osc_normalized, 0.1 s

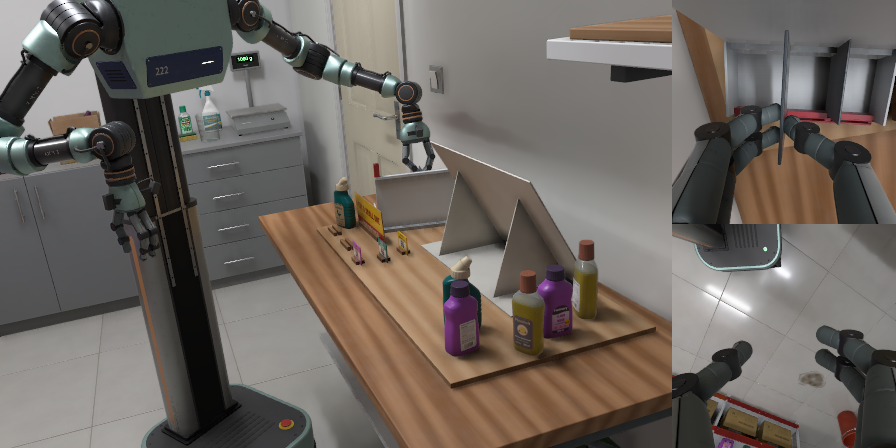R 233 -299 215, 0 0 -100, 100 0 0, 57, tips 0 -37 145, 12 36 146, -12 36 146. L 388 590 157, 18 -13 -98, -75 -66 -5, 0, tips 0 7 145, 12 -9 146, -12 -8 146. Base. Camera 1371 -968 667, -61 71 -34, 78 62 -10

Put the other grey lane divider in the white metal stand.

[0.000, 0.000, 0.000, 0.000, 0.000, 0.000, 0.09, 0.000, 0.000, 0.000, 0.000, 0.000, 0.000, 0.000, 0.000, 0.000, 0.015, -0.014, -0.050, 0.000, 0.000, 0.000, 1.00, 0.000, 0.000, 0.000, 0.000, 0.000, 0.000, 0.000, 0.000, 0.000, 0.000, 0.000, 0.000]
